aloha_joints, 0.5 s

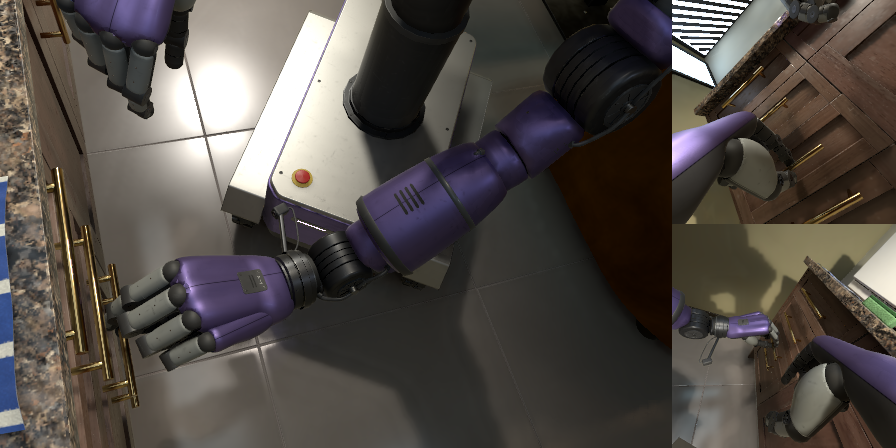R joints -16 34 -15 145 5 -81 36, 445 -339 684, 0 0 -100, 100 0 0, 43, tips 27 34 217, 26 130 219, 11 76 130, -17 70 115, -38 68 104. L joints 29 -9 -52 35 6 38 9, 759 -266 516, 56 -64 -52, -34 40 -85, 0, tips 30 -67 217, 41 -92 219, 9 -76 123, -17 -70 110, -37 -69 99. Torso joints 416. Camera 915 -58 1373, -45 4 -89, -29 94 19
[0.507, -0.157, -0.910, 0.612, 0.104, 0.655, 0.152, 0.00, 0.030, -0.067, 0.217, 0.041, -0.092, 0.219, 0.009, -0.076, 0.123, -0.017, -0.070, 0.110, -0.037, -0.069, 0.099, -0.285, 0.597, -0.255, 2.531, 0.079, -1.419, 0.627, 0.26, 0.027, 0.034, 0.217, 0.026, 0.130, 0.219, 0.011, 0.076, 0.130, -0.017, 0.070, 0.115, -0.038, 0.068, 0.104, 0.416]

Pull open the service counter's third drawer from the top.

[0.468, 0.066, -1.111, 0.846, 0.302, 0.718, 0.127, 0.00, 0.029, -0.094, 0.207, 0.034, -0.067, 0.208, 0.011, -0.076, 0.113, -0.018, -0.072, 0.100, -0.037, -0.072, 0.091, -0.286, 0.597, -0.255, 2.531, 0.078, -1.419, 0.627, 0.26, 0.027, 0.034, 0.217, 0.026, 0.130, 0.220, 0.011, 0.076, 0.130, -0.018, 0.070, 0.116, -0.037, 0.068, 0.104, 0.416]
